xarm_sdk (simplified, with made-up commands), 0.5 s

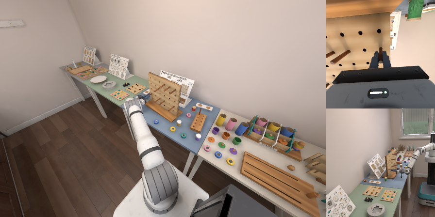R 675 -530 130, -6 -100 -1, 100 -6 0, 11. Base. Head -51 42. Camera -23 85 790, 47 -57 -67, -78 -63 0
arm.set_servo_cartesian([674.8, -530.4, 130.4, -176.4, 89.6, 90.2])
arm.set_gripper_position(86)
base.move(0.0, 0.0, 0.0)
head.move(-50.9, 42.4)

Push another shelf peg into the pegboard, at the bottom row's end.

arm.set_servo_cartesian([674.2, -536.4, 128.4, -7.1, 88.1, 259.4])
arm.set_gripper_position(0)
